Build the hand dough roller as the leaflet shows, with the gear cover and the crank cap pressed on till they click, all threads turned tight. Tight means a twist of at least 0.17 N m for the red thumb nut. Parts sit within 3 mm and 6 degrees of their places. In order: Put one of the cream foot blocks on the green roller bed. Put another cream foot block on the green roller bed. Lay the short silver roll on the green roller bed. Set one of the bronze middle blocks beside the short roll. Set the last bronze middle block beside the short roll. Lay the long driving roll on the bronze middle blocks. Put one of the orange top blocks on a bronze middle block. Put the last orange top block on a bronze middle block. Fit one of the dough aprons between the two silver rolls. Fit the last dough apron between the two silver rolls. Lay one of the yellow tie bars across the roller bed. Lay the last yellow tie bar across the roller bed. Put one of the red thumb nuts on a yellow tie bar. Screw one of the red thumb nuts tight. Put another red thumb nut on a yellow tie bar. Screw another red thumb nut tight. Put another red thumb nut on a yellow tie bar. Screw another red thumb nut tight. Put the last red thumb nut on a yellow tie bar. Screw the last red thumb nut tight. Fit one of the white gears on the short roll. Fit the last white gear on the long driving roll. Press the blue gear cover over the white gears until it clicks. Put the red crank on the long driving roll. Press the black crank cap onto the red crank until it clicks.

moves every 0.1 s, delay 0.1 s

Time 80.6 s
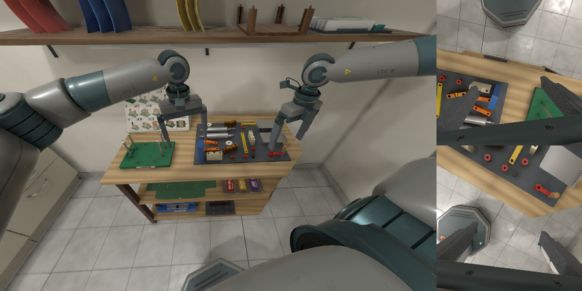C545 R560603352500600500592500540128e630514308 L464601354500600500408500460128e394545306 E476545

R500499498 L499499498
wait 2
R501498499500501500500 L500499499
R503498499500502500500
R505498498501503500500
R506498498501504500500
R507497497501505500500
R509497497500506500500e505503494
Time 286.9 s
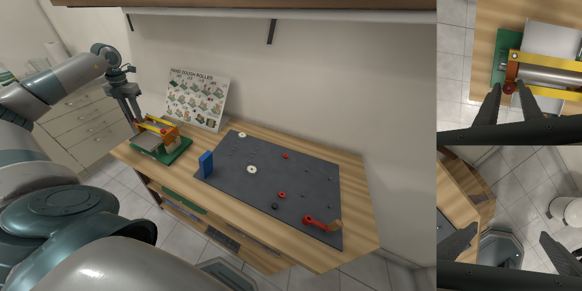C544 R633595251500600500529500404128e651558173 L398602392500600500600500491034e355555322 E529544

L500499498500432500500
L500498499500432500500
L500499499500432500500
L500499499500431500500
L500499499500431500500
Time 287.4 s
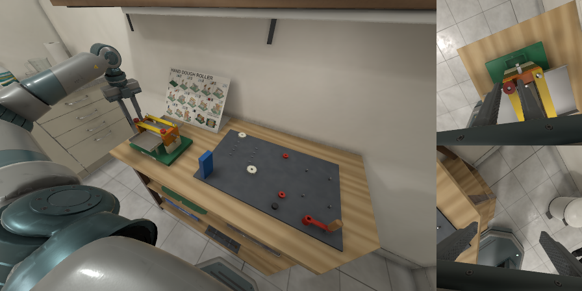C544 R633595251500600500529500404128e651558173 L397602392500600500559500581034e355555322 E529544

L500499499500432500500
L500499499500436500500
L500499499500455500500
L500499498500476500500
hold
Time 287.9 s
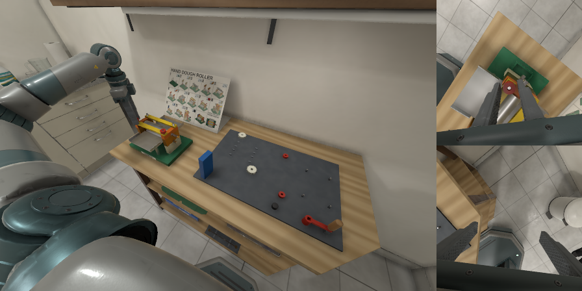C544 R633595251500600500529500404128e651558173 L398602392500600500467500595034e355555322 E529544

hold
hold
L500499499500524500494
L500499499500548500500
L500499499500565500500
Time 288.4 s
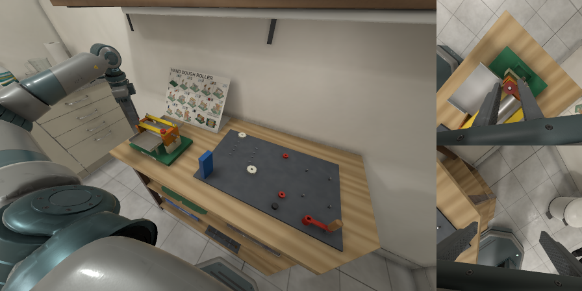C544 R633595251500600500529500404128e651558173 L398602392500600500466500594034e354555321 E529544

L500499499500569500494
L500499499500570500500
L500499499500571500494
L500499499500571500500
L500499499500571500494
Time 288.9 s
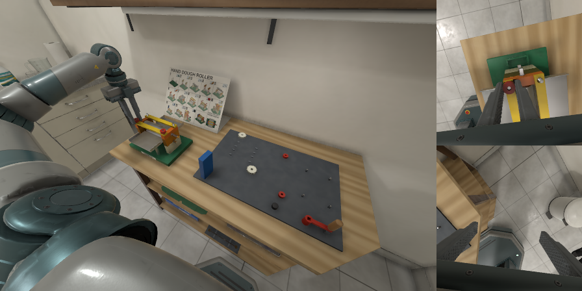C544 R633595251500600500529500404128e651558173 L398602392500600500562500578024e355555322 E529544

L500499499500570500500
L500499499500570500500
L500499499500570500500
L500499499500571500500
L501499499500571499500
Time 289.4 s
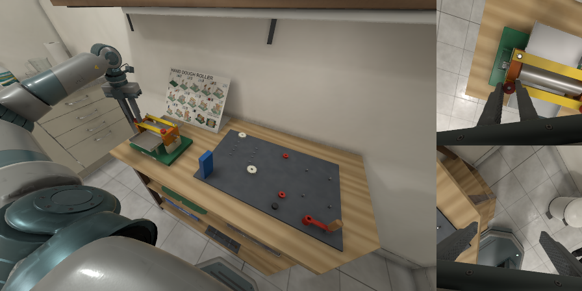C544 R633595251500600500529500404128e651558173 L397602392500600500599500483024e355555322 E529544

L501499499500571499500
L501499499500570500500
L501499499500570499500
L501499499500570499500
L502499499500571499500
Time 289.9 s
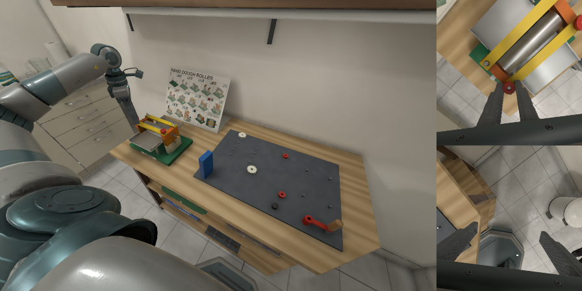C544 R633595251500600500529500404128e651558173 L397602392500600500533500406024e355555322 E529544

L502499499500571500500
L502499498500571500500
L502499498500570500500
L501499498500567500500
L501499498499547500500
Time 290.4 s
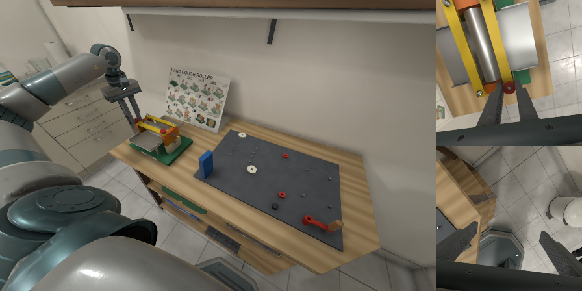C544 R633595251500600500529500404128e651558173 L397602392500600500434500425024e355555321 E529544

L501499498499525500500
hold
hold
hold
L500499500501512500500
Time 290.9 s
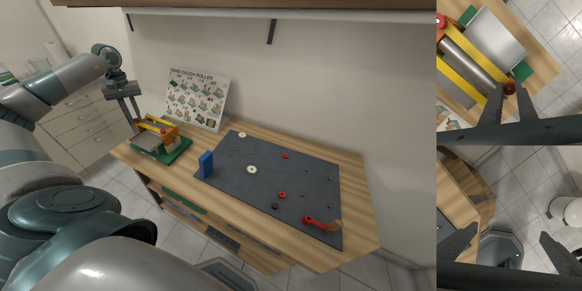C544 R633595251500600500529500404128e651558173 L398602392500600499409499458024e355556322 E529544

L500499499501523500500
L500499499500522500500
L501499499500513500500
L500499499500504500504
hold
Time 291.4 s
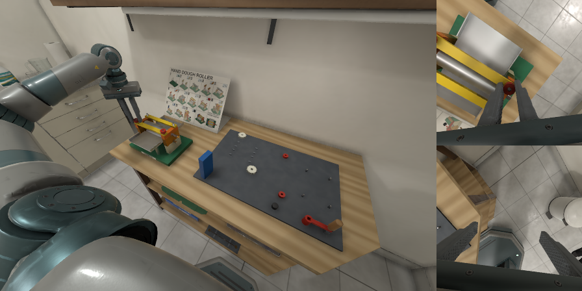C544 R633595251500600500529500404128e651558173 L397602392500600500402500479023e355556322 E529544

hold
hold
hold
L500499499500513500500
L501499500500523499500
L501499500500523500500
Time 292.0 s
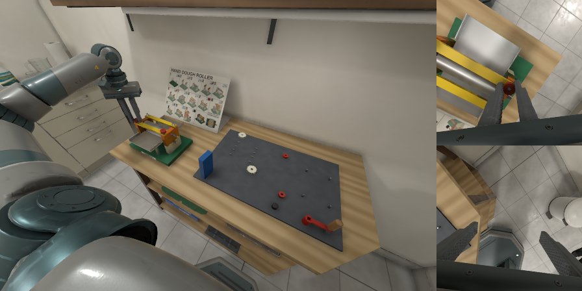C544 R633595251500600500529500404128e651558173 L397602392500600500401500486023e355556322 E529544

hold
hold
L501499499
hold
L500499499501501499515
hold
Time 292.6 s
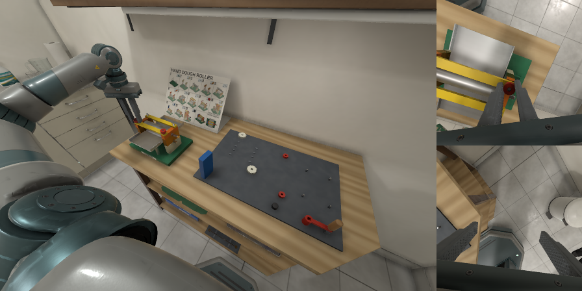C544 R633595251500600500529500404128e651558173 L397602392499600499400499501023e355556322 E529544

L500499499500501500500
hold
L500497499
L500488499
L503478497500498500500
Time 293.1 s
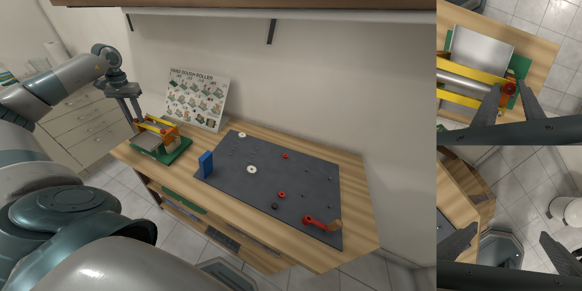C544 R633595251500600500529500404128e651558173 L398602392500600499400500502038e355556322 E529544

L512474493501494500500
L525477487500489500500
L542485479500482500500
L555492473500475500500e516515520
L564496468500468500500e518510522
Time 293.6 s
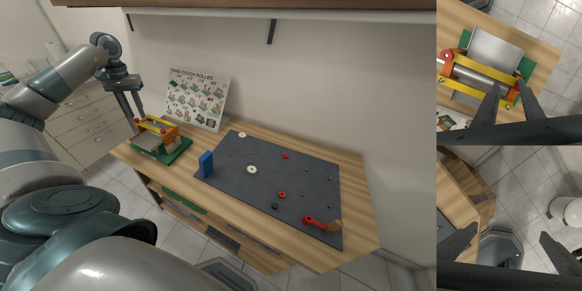C544 R633595251500600500529500404128e651558173 L405594389500600500400500491038e358559326 E529544

L567497467500464500500e521504525
L567497466499461499500e524501527
L566498467499459499500e527500529
L565499467499457499500e530495530
L564499468500455499500e532489530
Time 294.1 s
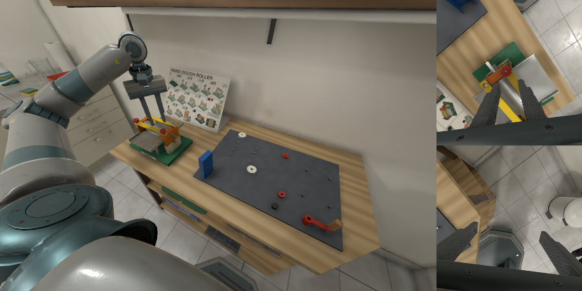C544 R633596251500600500529500404128e651558173 L433592375499600500419500441038e367561336 E529544

L563500468500454499500e533482530
Re501503501 L563502468500453499500e535477528
L562504468499452499500e537472527
L562505469499451499500e541465526
L562507469500450499500e543460524
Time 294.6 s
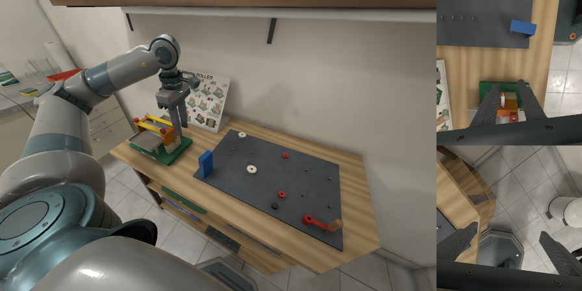C544 R633595250500600500529500404128e651558173 L460593362499600501475500403038e382553349 E529544

L563509468500449499500e549457523
L563511468500448499500e553450519
L564512469500448498500e560457518
L563514469500448499500e567467517
L564516468500448499500
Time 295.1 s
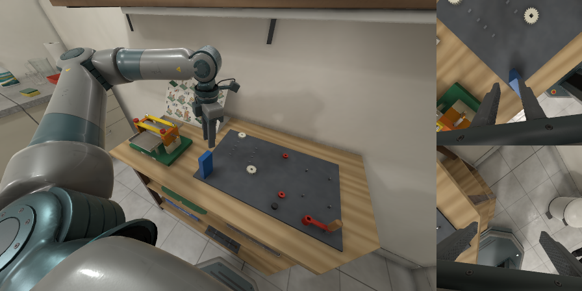C544 R633596250500600500529500404128e650558173 L488597348499600500549501413038e404534359 E529544

L565519468500448499500
L566521468500449498500
L566522468500451498500e580495506
L565523467500453498500e581490499
L565523467500456499500e581491494
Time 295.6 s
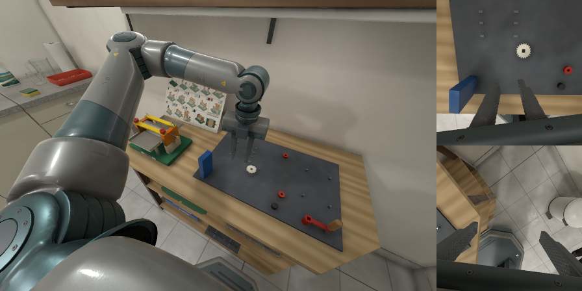C544 R633596250500600500529500404128e650558173 L516605335499600500596501472038e437528365 E529544

L565523468500459499500e580497490
L564524469500462499500
L561528471500466499500
L554530474500471498500
L538529481500479498500
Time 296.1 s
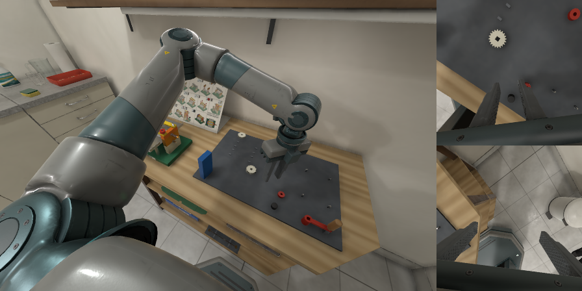C544 R633596250500600500529500404128e650558173 L544616321499600500595501532038e472527360 E529544

L523524488500487498500
L509515495500493499500
hold
hold
L499500500
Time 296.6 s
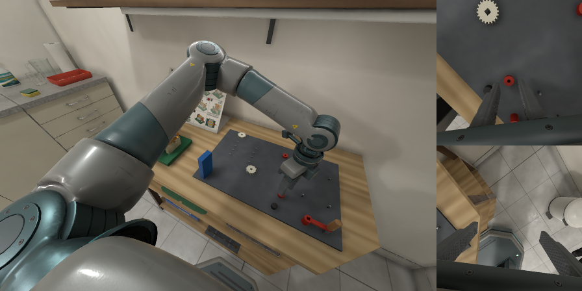C544 R633596250500600500529500404128e650558173 L554625316499600500586501551038e484533357 E529544

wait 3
L498499500
hold
L498499500
hold
hold
L498506499500500500510
L498513499
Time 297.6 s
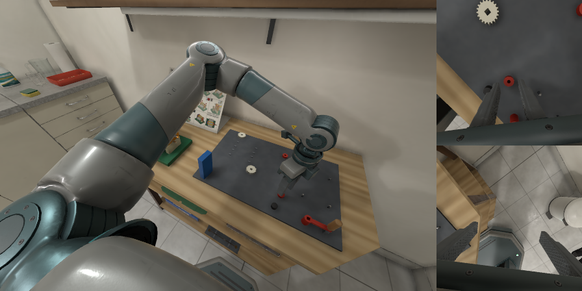C544 R633596250500600500529500404128e650558173 L554626316500600500586500551038e484533357 E529544

L498520499
L499522499
L499520499
L498516499
L499510499
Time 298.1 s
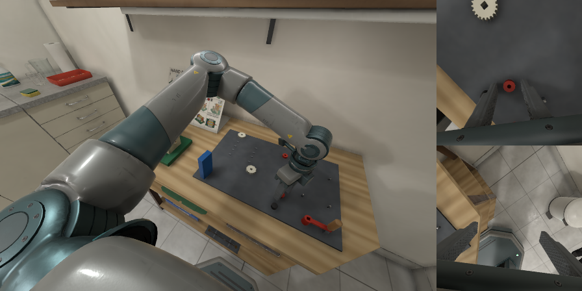C544 R633596250500600500529500404128e650558173 L554634316499600499586501551048e485538358 E529544

hold
hold
hold
L498499500501500499460
L498499500500500499460
L498499500500500500464
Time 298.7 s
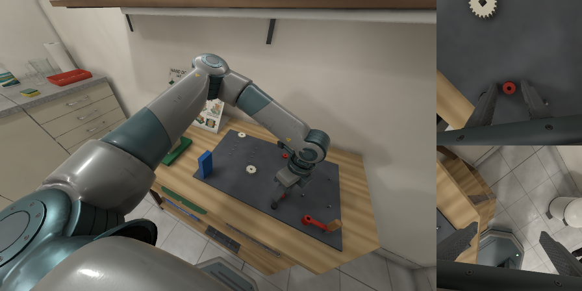C544 R633596250500600500529500404128e650558173 L554636316500600500586500551036e486540358 E529544

hold
L499497499
L499487500
L496476502
L485466508e481476503
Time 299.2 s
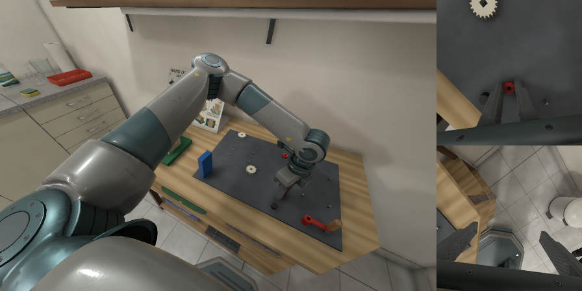C544 R633596250500600500529500404128e650558173 L554635316500600500586500551023e485539358 E529544

L471462516
L456462526
L445463532500500500500
L439464535
L438464536
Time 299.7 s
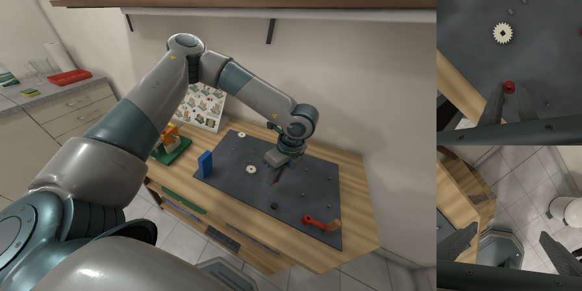C544 R633596250500600500529500404128e650558173 L541620324500600500586500551023e468529362 E529544

L437466536e424485502
L437468537e423488498
L436471538e422493494
L435474538e421499491
L433477539e424504487
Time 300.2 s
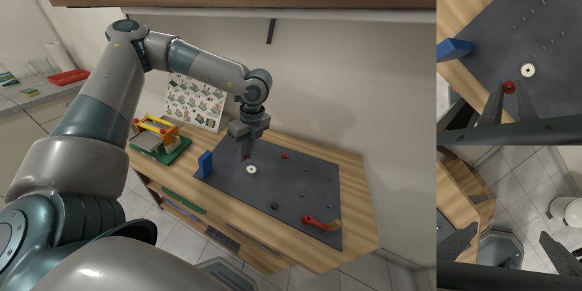C544 R633596250500600500529500404128e650558173 L515605340501600500586499551023e433523363 E529544

L432480539e426509484
L432483540e429510480
L432486541
L431488541
L431490541
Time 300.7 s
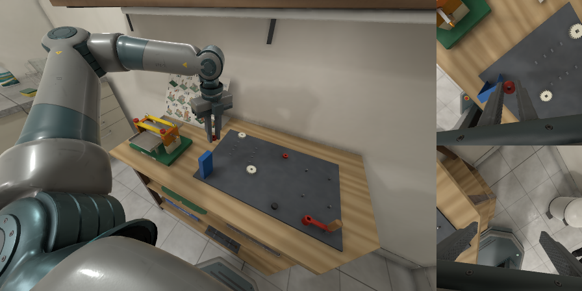C544 R633596250500600500529500404128e650558173 L486597357501600500586499551023e401526355 E529544

L431492541
L431494541e454519474
L433496539e462517476
L438497536e469515479
L452498528e479511485
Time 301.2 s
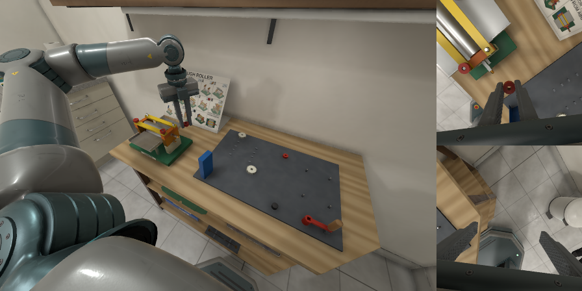C544 R633595250500600500529500404128e651558173 L457594375501600499586499551023e378535344 E529544

L466498520
L482499511
hold
hold
hold
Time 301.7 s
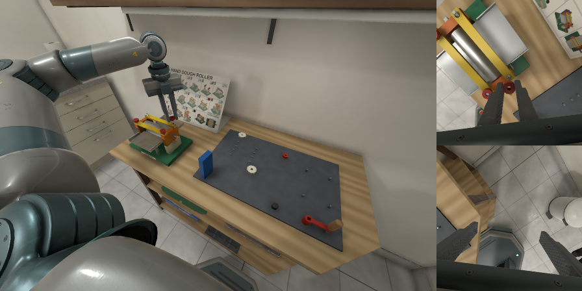C544 R633595250500600500529500404128e651558173 L443593383500600500586500551023e371539339 E529544

hold
hold
hold
L501499499
hold
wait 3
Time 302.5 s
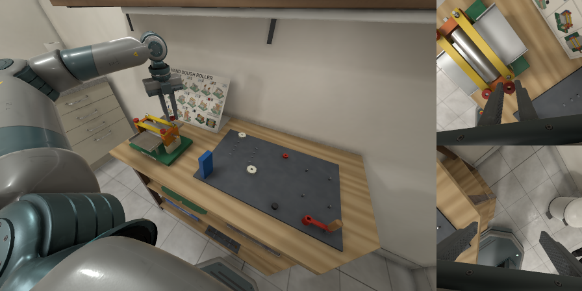C544 R633595250500600500529500404128e651558173 L444593383500600500586500551023e372538339 E529544

L497505502
L495511505
L495514506
L496512504
L498510501
L499509499
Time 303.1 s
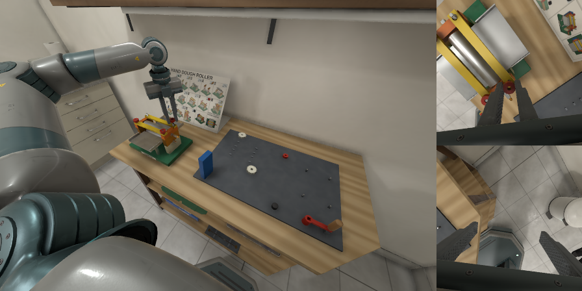C544 R633595250500600500529500404128e651558173 L442598385500600500586500551023e371540339 E529544

L500508499
L500507499
L500505499
hold
hold
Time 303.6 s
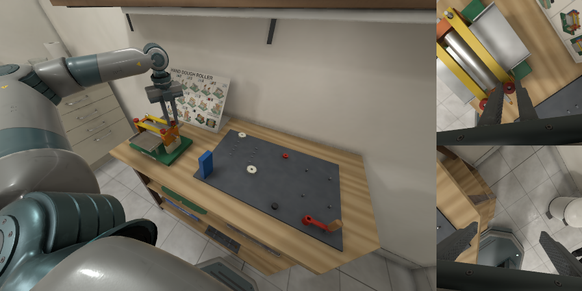C544 R633595250500600500529500404128e651558173 L442601385500600500586500551023e371541339 E529544

L500501499500523500500
L500501499500547500500
L500501499500564500500e500499500
L500501499500569499500
L500501499500570499500
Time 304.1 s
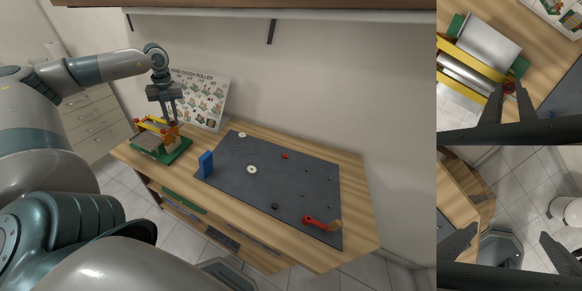C544 R633596251500600500529500404128e651558173 L442601385500600500599500511023e371542339 E529544

L500501499500570500500
L500501499500570500500
L500501499500570500500e501500501
L500501499499570500500
L500500499499570500500
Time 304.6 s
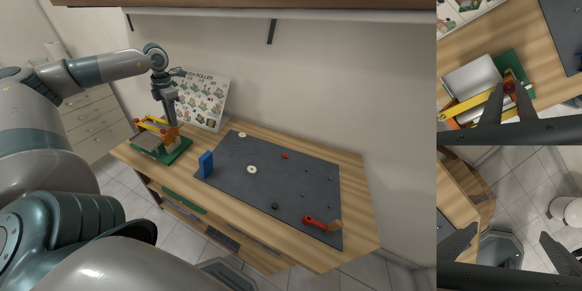C544 R633595251500600500529500404128e651558173 L442601385500600500560500420023e371542339 E529544

L501500498500570500500
L501500498500570500500e501501501
L501500498499570500500
L501500498499570500500
L501500498499570500500
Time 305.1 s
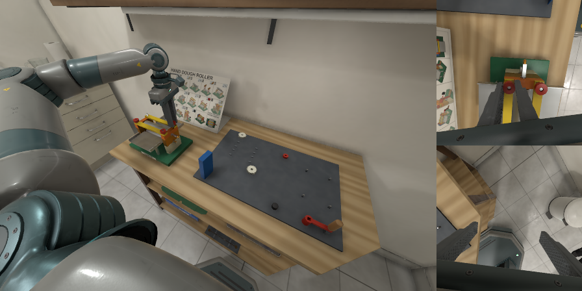C544 R633596250500600500529500404128e651558173 L442601385500600500460500408023e371543339 E529544

L501500498499570500500e501499501
L500500498499570500500
L500500498500570500500
L500500498500570500500
L500500498500570500500e501500501
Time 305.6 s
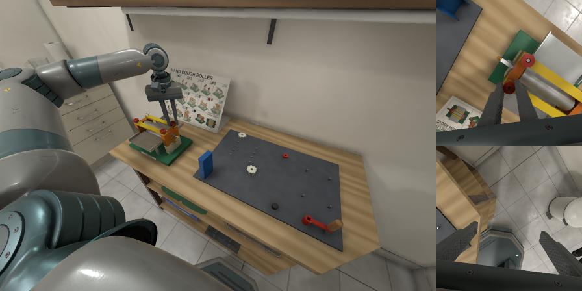C544 R633595250500600500529500404128e651558173 L442601385500600500401500488023e371543339 E529544

L500500498500566501500
L500500498500547501500
hold
L500500498500508500500
hold
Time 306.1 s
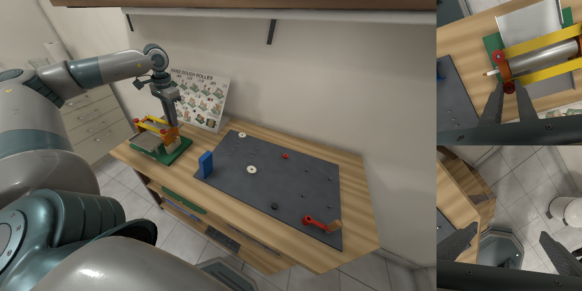C544 R633596250500600500529500404128e651558173 L442602385500600500423500564023e371544340 E529544

hold
L500500498500477500510
L499500498500454500500
L499499499500436500500e502497501
L499499499500432500500
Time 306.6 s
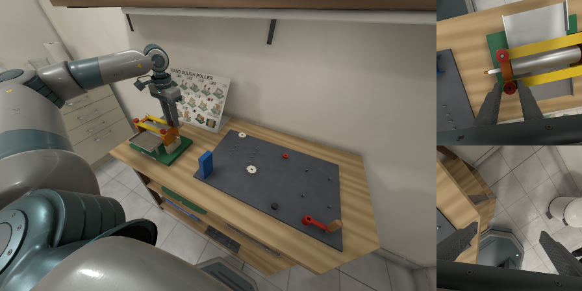C544 R633596250500600500529500404128e651558173 L442602385500600500412500547033e371544340 E529544

L500499499500432500500
L500499499500432500500
L500499499500431500500e501499501
L499499499500431500500
L500499499500431500500
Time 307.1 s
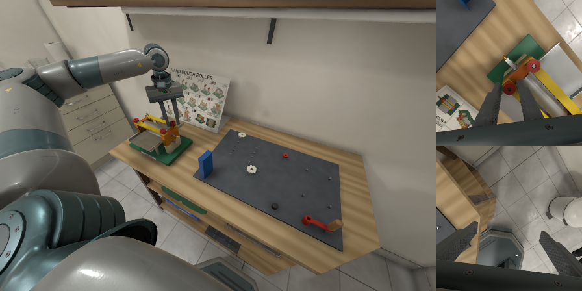C544 R633595250500600500529500404128e651558173 L442601385499600500414499449033e371543340 E529544

L500499499500431500500e499497499
L500499499500431500500
L499499499501432500500
L499499499501432500500
L499500499501432500500e499498499
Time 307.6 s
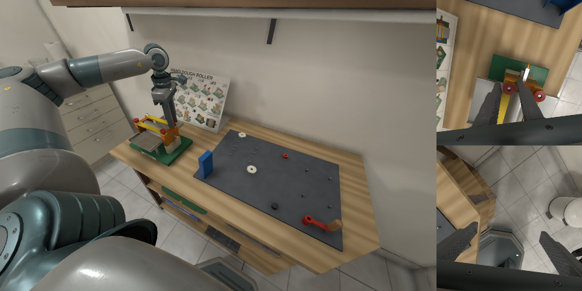C544 R633595250500600500529500404128e651558173 L442601385500600499501499400033e371542340 E529544

L500499499500431500500
L500499499500431500500
L500499499500431500500
L500499499500431500500e501496500
L499499499501431500500
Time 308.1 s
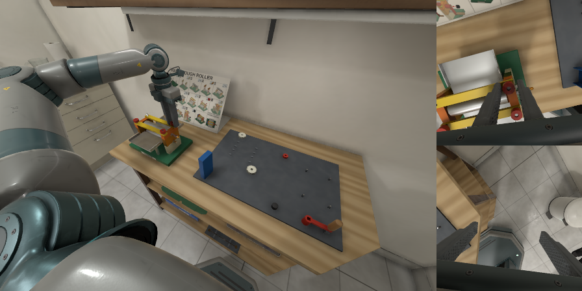C544 R633596250500600500529500404128e651558173 L442602385500600500587500450033e371542339 E529544

L500499499501431500500
L500499499500432500500
L500499500500432500500
L499499500500431500500e500497500
L499499499500431500500
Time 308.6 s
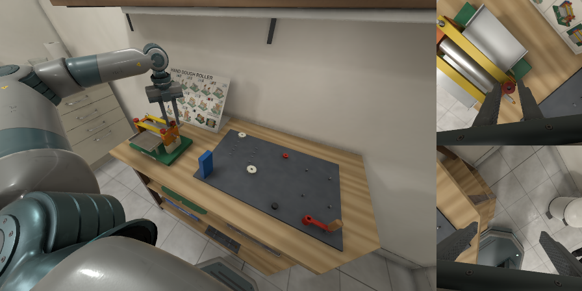C544 R633595250500600500529500404128e651558173 L442601385500600500587500549033e371541339 E529544

L499499499500431500500
L500499499500435500500
L500499499500454500500
hold
hold
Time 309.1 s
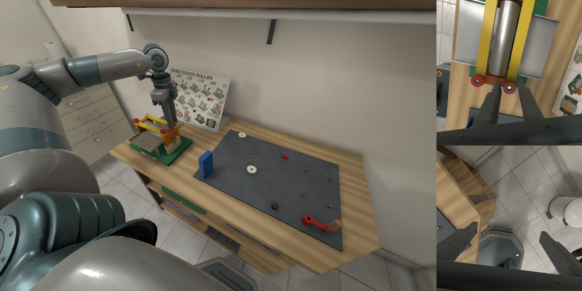C544 R633596250500600500529500404128e651558173 L442601385500600500509500600033e371541339 E529544

hold
hold
L499500499500523500467e502497501
L499500499500546500500
L500499499500564500500
